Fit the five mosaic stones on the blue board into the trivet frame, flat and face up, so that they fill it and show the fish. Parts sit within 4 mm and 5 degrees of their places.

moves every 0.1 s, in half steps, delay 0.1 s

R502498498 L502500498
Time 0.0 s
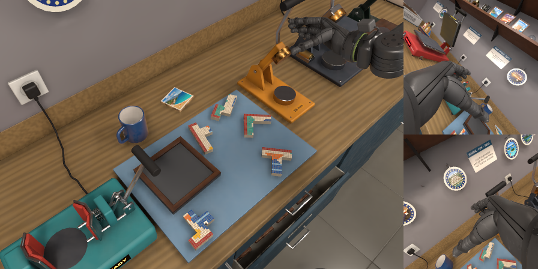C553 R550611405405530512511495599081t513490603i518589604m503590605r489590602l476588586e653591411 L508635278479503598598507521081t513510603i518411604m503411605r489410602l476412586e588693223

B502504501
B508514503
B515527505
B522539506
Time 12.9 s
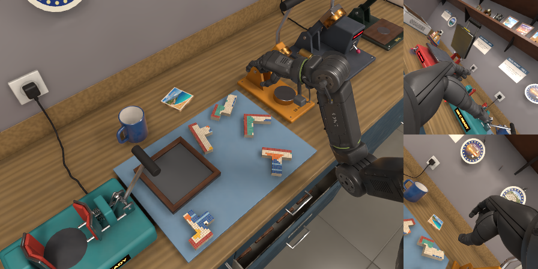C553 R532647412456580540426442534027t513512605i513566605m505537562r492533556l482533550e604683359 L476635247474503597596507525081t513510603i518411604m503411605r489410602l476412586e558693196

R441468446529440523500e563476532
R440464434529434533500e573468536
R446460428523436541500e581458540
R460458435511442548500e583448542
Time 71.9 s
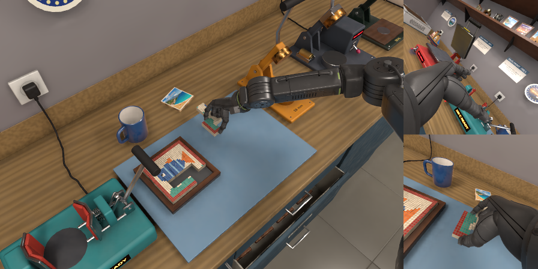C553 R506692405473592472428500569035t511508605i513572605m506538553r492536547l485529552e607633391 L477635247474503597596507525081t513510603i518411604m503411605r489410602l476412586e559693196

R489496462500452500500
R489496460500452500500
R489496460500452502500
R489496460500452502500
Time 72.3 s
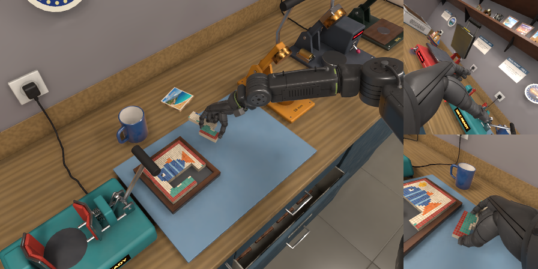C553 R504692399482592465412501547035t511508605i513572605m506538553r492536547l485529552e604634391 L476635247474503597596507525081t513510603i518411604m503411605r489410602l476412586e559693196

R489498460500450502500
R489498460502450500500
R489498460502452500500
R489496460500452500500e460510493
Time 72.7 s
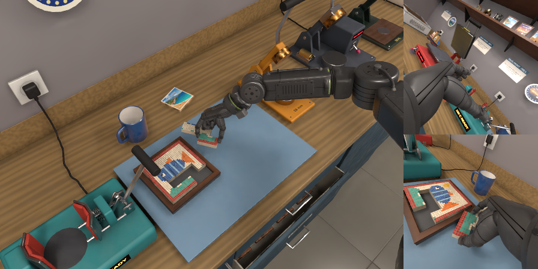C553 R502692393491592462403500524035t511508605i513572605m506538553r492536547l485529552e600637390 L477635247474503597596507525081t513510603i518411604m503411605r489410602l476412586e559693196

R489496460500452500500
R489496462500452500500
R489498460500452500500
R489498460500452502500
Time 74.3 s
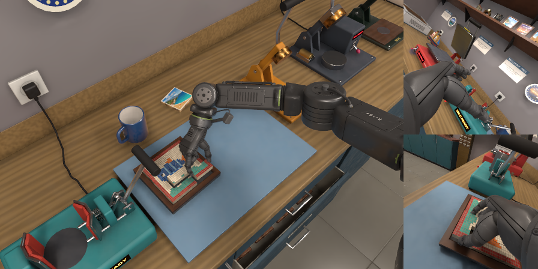C553 R496695371526592471425500433035t511508605i513572605m506538553r492536547l485529552e570641379 L476635247474503597596507525081t513510603i518411604m503411605r489410602l476412586e559693196

R502498498
R502498498500500500500
hold
hold
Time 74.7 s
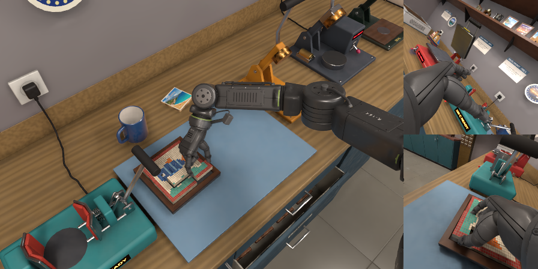C553 R496695371526592471426500433035t511508605i513572605m506538553r492536547l485529552e570641379 L476635247474503597596507525081t513510603i518411604m503411605r489410602l476412586e559693196

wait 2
R502498498498502496500
R502502498498502494500
R502506498e488492494
R502510498
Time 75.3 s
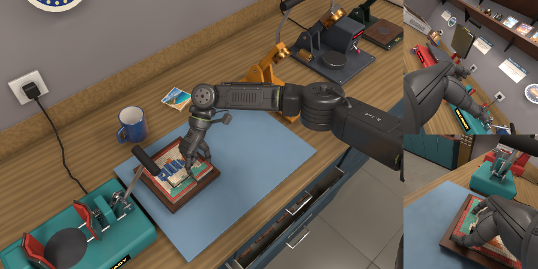C553 R496695371528591470425502434035t511508605i513572605m506538553r492536547l485529552e568641378 L476635247474503597596507525081t513510603i518411604m503411605r489410602l476412586e559693196

R504510498
R502508498
R502508498
R502506498
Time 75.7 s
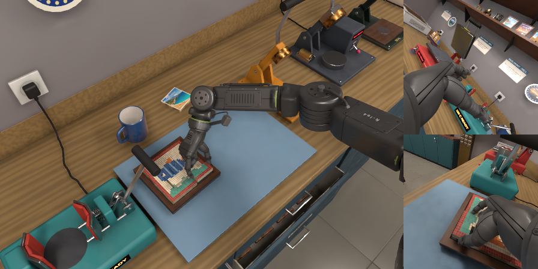C553 R497697371529591470425502434035t511508605i513572605m506538553r492536547l485529552e568641378 L476635247474503597596507525081t513510603i518411604m503411605r489410602l476412586e559693196

hold
hold
hold
Rt501522497i502475497l500500501
R502500498t500501500i500500501l500501500
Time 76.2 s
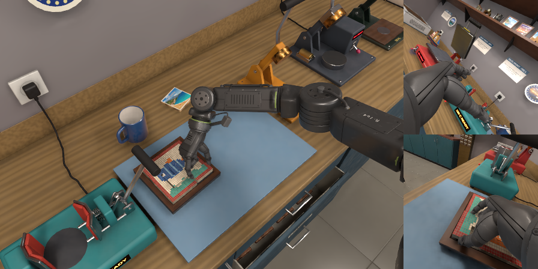C553 R496697371528591470425501434035t511507605i513572605m506538553r492536547l485529552e568641378 L477635246474503597596507525081t513510603i518411604m503411605r489410602l476412586e559693196

R504498498t500499500i500501500l501500500
R504494496i500502500l501500500
R502484496t500499500i500502500
R504468496t500499500i500502500
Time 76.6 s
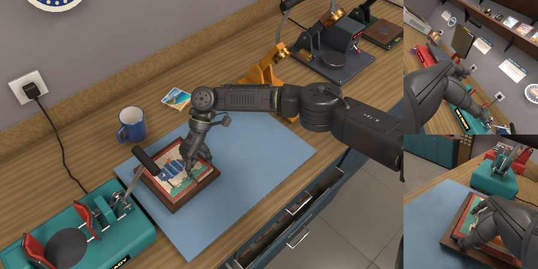C553 R497697371528591470425502434038t511505605i513574605m506538553r492536547l485529552e568641378 L476635247474503597596507525081t513510603i518411604m503411605r489410602l476412586e558693196

R514446492t501492499i500507500m500499504r500498502l499502499
R530428485t502489499i500512499m500499506r500498505l499501500e547462535
R555422473t502486499i500512499m500499506r500498505l499503498e571450548
R577426464m500500505r500500503l499502499e591450550
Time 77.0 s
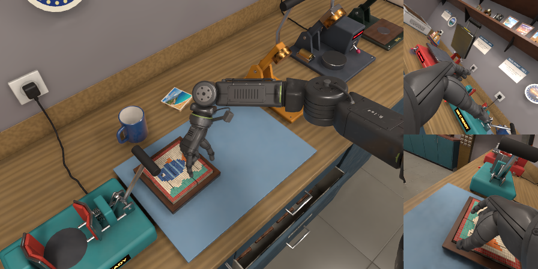C553 R499688369528591471425502434052t512496604i513585605m506536558r492534550l483530551e575635383 L476635246474503597596507525081t513510603i518411604m503411605r489410602l476412586e559693196

R593432455r500500502
R599438451m500500502r500500502l500501500
R597442451l500501500
R589448454r500500502
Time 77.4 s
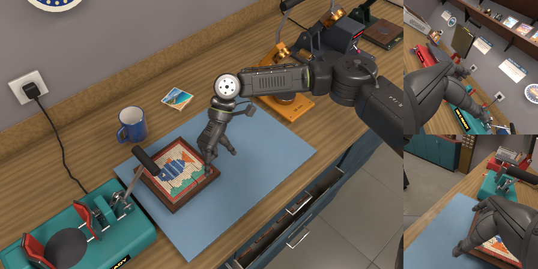C553 R516676361528591471425502434060t513489603i513587604m506536562r492534553l482532550e593629390 L477635247474503597596507525081t513510603i518411604m503411605r489410602l476412586e558693196

R571458464m500500501
R551470473r500500502
R528482483
R514492490
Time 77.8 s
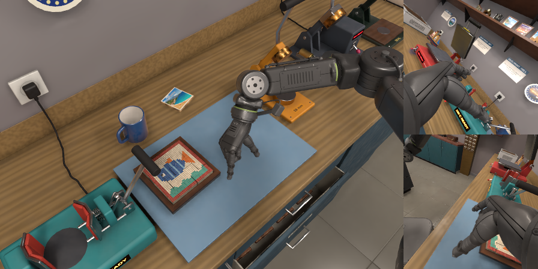C553 R525671357528591471425502434060t513489603i513587604m506536562r492534555l482533550e602626392 L477635247474503597596507525081t513510603i518411604m503411605r489410602l476412586e558693196

hold
hold
hold
hold
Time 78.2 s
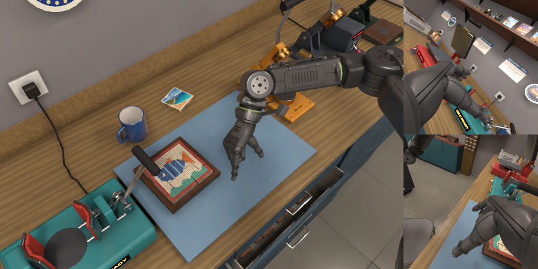C553 R526670356528591470425502434060t513489603i513587604m506536562r492534556l482533550e603626392 L476635247474503597596507525081t513510603i518411604m503411605r489410602l476412586e558693196

hold
hold
hold
hold
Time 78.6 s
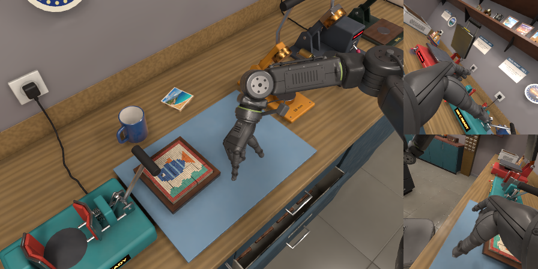C553 R526670356529591470425502434060t513489603i513587604m506536562r492534556l482533550e603626392 L477635247474503597596507525081t513510603i518411604m503411605r489410602l476412586e558693196

hold
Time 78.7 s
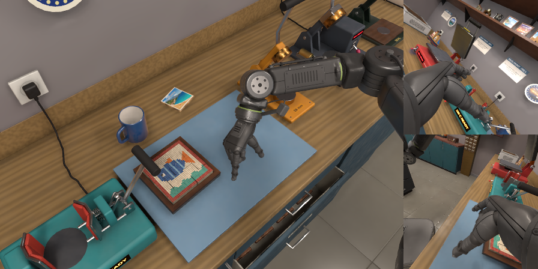C553 R526670356529591470425502434060t513489603i513587604m506536562r492534556l482533550e603626392 L477635247474503597596507525081t513510603i518411604m503411605r489410602l476412586e558693196

hold
hold
hold
hold
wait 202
done
